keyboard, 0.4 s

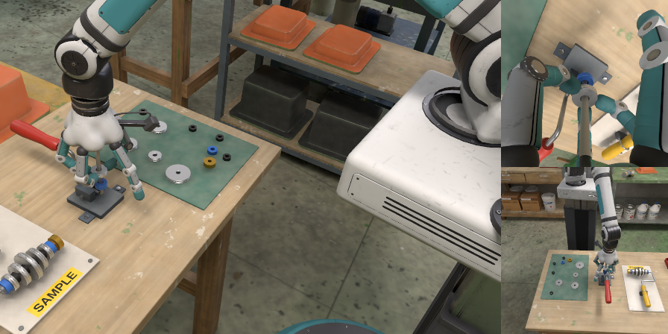R -211 632 678, 0 100 0, -73 0 -68, 25, tips 0 -20 132, 89 -29 145, 12 16 133, -12 16 132, -89 -29 145. Base. Camera 709, 8 65 76, 99 -12 0

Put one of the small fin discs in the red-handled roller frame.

> f2 x15 thumb 0 -4 1 middle 2 3 2 ring -2 2 2
